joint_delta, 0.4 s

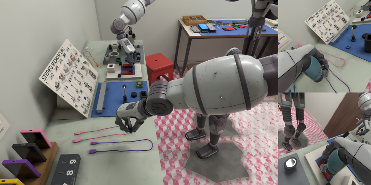R joints 82 58 -95 86 120 -63 -91, 604 -328 860, -1 -2 -100, -24 97 -1, 16, tips 21 39 153, 34 76 154, 8 73 154. L joints 101 49 -117 85 98 -25 -9, 778 270 913, 0 0 -100, -78 63 0, 5, tips 21 -44 152, 34 -67 154, 9 -71 153. Torso joints 546. Base. Camera 881 694 1478, -24 -72 -65, -95 32 -1

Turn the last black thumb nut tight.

R506581459619392770888485t501509498i499496499m500497499 L500499501498501499498495t503476490i496514494m499512494 B500500500
